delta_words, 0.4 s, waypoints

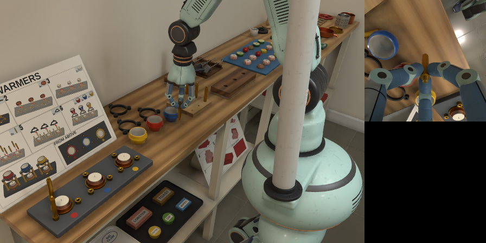R 28 613 1027, 0 100 0, -11 0 -99, 7, tips 0 -12 146, 10 6 146, -10 6 146. Base. Camera 737, 3 55 83, 100 -6 0

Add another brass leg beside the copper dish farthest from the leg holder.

R left 83 up 5 near 128 tipnear 1 close 7t500509496i488493493m512494493 B500500500
